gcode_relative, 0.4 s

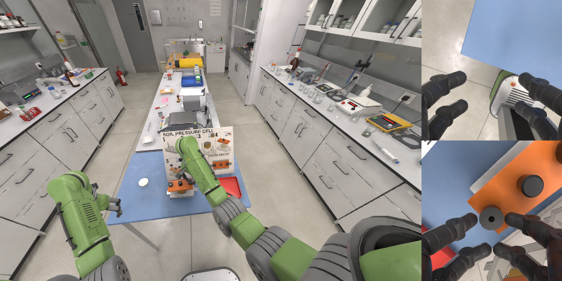R 544 39 99, 0 0 -100, 64 77 0, 29, tips 19 -23 145, 18 22 146, -18 9 142, -18 -8 142. L 399 408 109, 0 0 -100, 33 -94 0, 56, tips 18 37 147, 18 -36 146, -18 -36 146, -18 36 146. Base. Camera 116 -9 771, 73 -9 -68, -12 -99 0

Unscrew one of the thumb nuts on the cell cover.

T1 G91 G1 X-14.0 Y-4.6 Z-0.7 A0.0 B-0.2 C-50.4 S25.0
T1 M100 (thumb) 0.0 3.5 1.8
T1 M100 (index) 0.0 -3.2 1.3
T1 M100 (middle) 0.0 5.8 4.4
T1 M100 (ring) 0.0 -5.8 4.4
T2 G91 G1 X0.0 Y0.0 Z0.0 A0.0 B0.0 C0.0 S56.8
